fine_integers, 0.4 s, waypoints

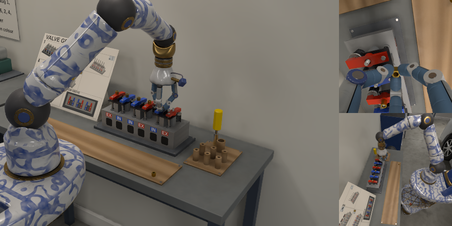R 522 -120 157, -1 0 -100, -73 69 0, 7, tips 0 -11 146, 11 6 146, -9 6 146. Base. Camera -567 -798 737, 78 46 -43, 52 -85 4
52214,-12038,15749,12408,-28764,-17,695,0,-1125,14601,1071,631,14582,-913,564,14600,0,0,0

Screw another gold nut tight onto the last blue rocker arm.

56298,-9420,16701,19757,-24462,-36,0,0,-147,14081,-145,-133,13834,401,-212,13787,19,1,-1
